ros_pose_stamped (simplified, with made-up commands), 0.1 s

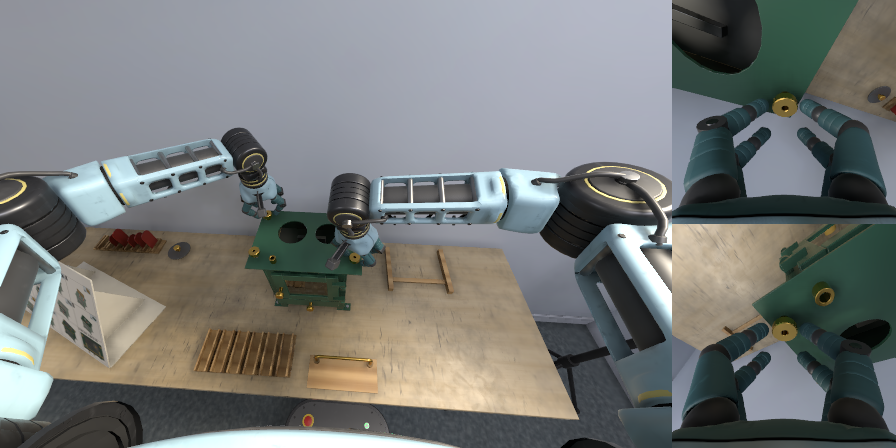R 453 -30 301, 22 -14 -97, 52 85 0, 31, tips 19 -23 131, 19 24 131, -19 23 131, -19 -24 131. L 580 226 301, 24 8 -97, -33 94 0, 31, tips 18 24 131, 19 -24 131, -19 -23 131, -19 24 131. Base. Camera 132 6 783, 64 4 -77, 6 -100 0
right_pose: {position: {x: 0.4529, y: -0.0299, z: 0.3008}, orientation: {x: 0.270, y: 0.954, z: -0.036, w: 0.127}}
right_gripper: {position: 0.0312}
right_thumb: {thumb_x: 0.0186, thumb_y: -0.0233, thumb_z: 0.1307}
right_index: {index_x: 0.0186, index_y: 0.0241, index_z: 0.1310}
right_middle: {middle_x: -0.0186, middle_y: 0.0234, middle_z: 0.1309}
right_ring: {ring_x: -0.0186, ring_y: -0.0236, ring_z: 0.1307}
left_pose: {position: {x: 0.5800, y: 0.2258, z: 0.3012}, orientation: {x: -0.166, y: 0.978, z: 0.021, w: 0.127}}
left_gripper: {position: 0.0311}
left_thumb: {thumb_x: 0.0183, thumb_y: 0.0238, thumb_z: 0.1307}
left_index: {index_x: 0.0186, index_y: -0.0236, index_z: 0.1307}
left_middle: {middle_x: -0.0186, middle_y: -0.0231, middle_z: 0.1310}
left_ring: {ring_x: -0.0186, ring_y: 0.0236, ring_z: 0.1312}
base: {forward: 0.0000, left: 0.0000, turn_left: 0.000}

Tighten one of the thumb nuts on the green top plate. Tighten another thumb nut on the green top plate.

right_pose: {position: {x: 0.4535, y: -0.0278, z: 0.3008}, orientation: {x: 0.197, y: 0.971, z: -0.027, w: 0.129}}
right_gripper: {position: 0.0307}
right_thumb: {thumb_x: 0.0186, thumb_y: -0.0231, thumb_z: 0.1306}
right_index: {index_x: 0.0186, index_y: 0.0237, index_z: 0.1308}
right_middle: {middle_x: -0.0186, middle_y: 0.0230, middle_z: 0.1310}
right_ring: {ring_x: -0.0186, ring_y: -0.0237, ring_z: 0.1307}
left_pose: {position: {x: 0.5786, y: 0.2276, z: 0.3004}, orientation: {x: -0.240, y: 0.962, z: 0.031, w: 0.128}}
left_gripper: {position: 0.0313}
left_thumb: {thumb_x: 0.0183, thumb_y: 0.0236, thumb_z: 0.1306}
left_index: {index_x: 0.0186, index_y: -0.0241, index_z: 0.1307}
left_middle: {middle_x: -0.0186, middle_y: -0.0230, middle_z: 0.1310}
